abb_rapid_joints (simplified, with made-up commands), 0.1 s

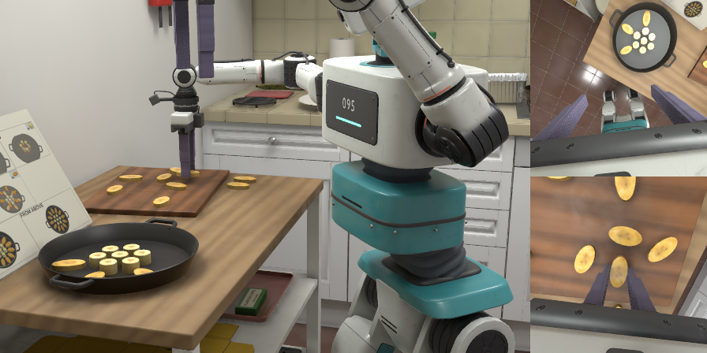R joints 84 103 -86 83 91 -88 13, 279 -667 47, 1 0 -100, -54 -84 0, 33. L joints 147 -14 -135 38 -15 109 -140, 440 -19 405, 0 0 -100, 0 -100 0, 128. Torso joints 341. Base. Camera 804 1228 556, -36 -90 -26, -93 37 -1
T_ROB_R: MoveAbsJ [83.9,102.9,-85.5,83.5,91.4,-88.3,13.3], v10, fine, tool0;
T_ROB_R: g_MoveTo 33.0;
T_ROB_L: MoveAbsJ [147.2,-13.6,-135.4,37.8,-14.7,108.9,-140.3], v10, fine, tool0;
T_ROB_L: g_MoveTo 128.0;
Set_torso [340.7];
Set_base [0.0,0.0,0.0];

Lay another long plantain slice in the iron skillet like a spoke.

T_ROB_R: MoveAbsJ [84.7,102.5,-81.0,88.0,90.9,-93.8,17.5], v200, fine, tool0;
T_ROB_R: g_MoveTo 29.1;
T_ROB_L: MoveAbsJ [147.2,-13.6,-135.4,37.7,-14.7,108.9,-140.3], v10, fine, tool0;
